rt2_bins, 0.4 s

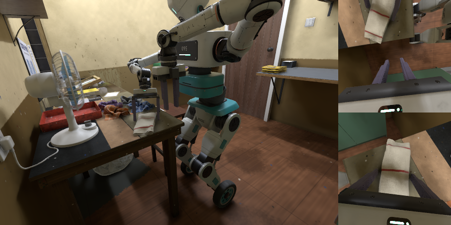R 405 -22 772, 25 41 -88, 85 -53 -1, 120. L 373 194 901, 0 0 -100, -100 0 0, 40. Base. Camera 714 744 1134, -47 -79 -38, -84 53 -6

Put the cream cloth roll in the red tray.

0 128 128 128 128 128 128 40 128 128 128 128 128 128 175 128 128 128
